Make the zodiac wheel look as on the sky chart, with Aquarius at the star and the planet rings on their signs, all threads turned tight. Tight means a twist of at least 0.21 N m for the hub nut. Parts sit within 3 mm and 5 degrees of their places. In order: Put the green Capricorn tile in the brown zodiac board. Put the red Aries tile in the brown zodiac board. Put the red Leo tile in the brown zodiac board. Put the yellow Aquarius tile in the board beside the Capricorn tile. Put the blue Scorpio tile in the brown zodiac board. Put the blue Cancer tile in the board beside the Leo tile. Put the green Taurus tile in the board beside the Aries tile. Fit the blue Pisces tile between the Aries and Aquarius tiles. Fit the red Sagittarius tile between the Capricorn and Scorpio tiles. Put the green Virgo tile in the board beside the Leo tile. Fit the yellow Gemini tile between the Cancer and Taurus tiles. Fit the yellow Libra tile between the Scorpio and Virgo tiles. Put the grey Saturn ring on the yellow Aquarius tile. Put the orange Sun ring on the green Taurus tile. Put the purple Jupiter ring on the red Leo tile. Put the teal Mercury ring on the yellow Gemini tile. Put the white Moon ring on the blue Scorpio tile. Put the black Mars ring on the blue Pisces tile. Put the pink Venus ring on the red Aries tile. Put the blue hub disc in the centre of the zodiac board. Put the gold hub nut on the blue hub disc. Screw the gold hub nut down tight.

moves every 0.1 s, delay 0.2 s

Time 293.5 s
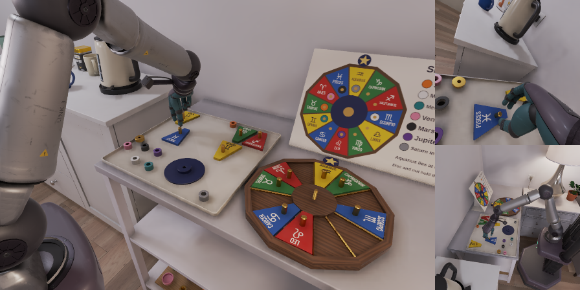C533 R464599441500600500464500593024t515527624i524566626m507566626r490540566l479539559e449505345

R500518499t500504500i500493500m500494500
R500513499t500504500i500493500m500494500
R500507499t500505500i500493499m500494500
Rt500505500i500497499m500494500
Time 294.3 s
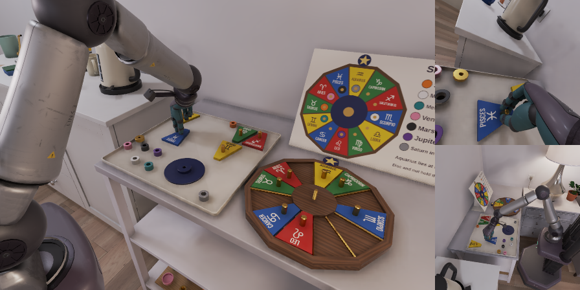C533 R464607441500600500464500593004t515535625i524554626m506555626r490540565l479539559e452507347

Rr500500497l500500498
Rm500498499l500501498
R500496498
R500490498r500501498
R503478497500502500500e488491495
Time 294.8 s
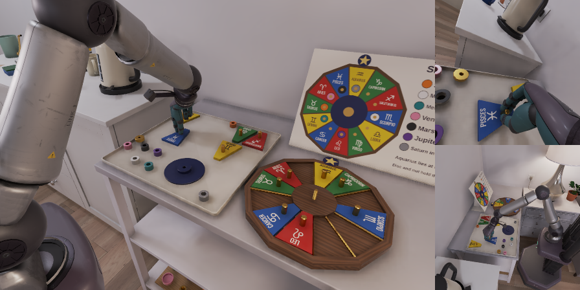C533 R464607441500600500464500593004t514535624i523554626m506555625r490540561l479540555e452507347

R507465495500505500500
R517458488500514500500
R531458479499525501500
R542465471499535501500
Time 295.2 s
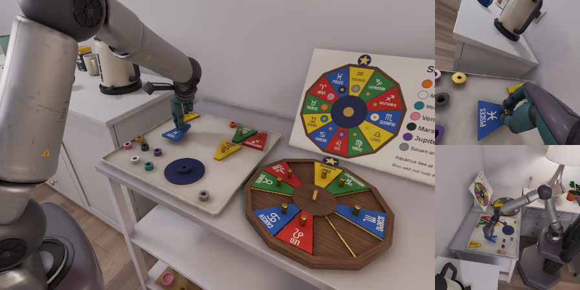C533 R466599440500600500469500595004t515535624i524554626m506555625r490541560l479540555e448504344

R549476466498541502500
R552487465499543502500
R553494464499543502500l500500499
R553497464499543502500t500506498
